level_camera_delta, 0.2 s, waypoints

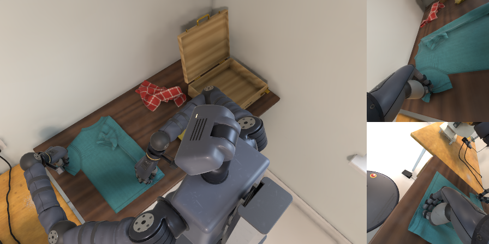R -91 1236 563, 14 98 12, -73 19 -65, 3, tips 14 39 123, 21 55 125, 4 59 125, -13 61 123, -29 62 110. L -465 1243 625, 0 100 -1, -35 -1 -94, 0, tips 12 -46 124, 22 -51 126, 3 -53 127, -13 -47 122, -28 -49 109. Base. Camera 1266, 3 82 57, 100 -4 0

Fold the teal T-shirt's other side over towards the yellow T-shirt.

R498498498499500501524t501487501i499512500m500508500r501505500l501504499 L500500500t508463478i497522489m502515492r500499500l500500500 B500500500
